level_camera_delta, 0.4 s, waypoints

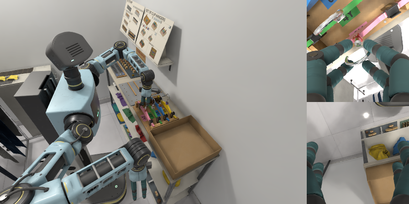R -20 659 244, 0 100 0, -20 0 98, 112, tips 19 -66 131, 19 66 131, -19 66 131, -19 -66 131. L -1 712 774, -1 100 1, -17 0 -99, 14, tips 19 15 131, 19 -15 131, -19 -14 131, -19 15 131. Base. Camera 874, 5 67 74, 100 -7 0

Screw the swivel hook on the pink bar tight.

R500500500 L500501500500518500501t499501500i500500500m500495501r500500500 B500500500
